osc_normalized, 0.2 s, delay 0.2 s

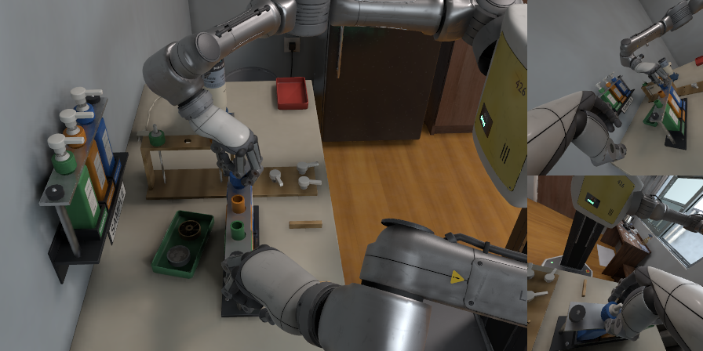R 621 37 971, -2 0 -100, -88 48 1, 27, tips 15 29 134, 26 71 136, 6 71 136, -11 44 71. L 588 394 1063, 30 -30 -91, -64 64 -42, 30, tips 15 -28 134, 26 -73 135, 7 -74 135, -11 -43 71. Base. Camera 575 807 1638, 0 -75 -66, -100 2 -2

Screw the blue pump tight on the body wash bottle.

[-0.003, -0.003, -0.008, 0.005, -0.006, -0.618, 0.83, 0.008, 0.033, -0.017, 0.000, -0.011, -0.005, 0.000, -0.011, -0.006, 0.000, 0.000, -0.017, 0.000, 0.000, 0.000, 0.000, 0.000, 0.000, 0.42, 0.000, 0.000, 0.000, 0.000, 0.000, 0.000, 0.000, 0.000, 0.000, 0.000, 0.000, 0.000, 0.000, 0.000, 0.000]
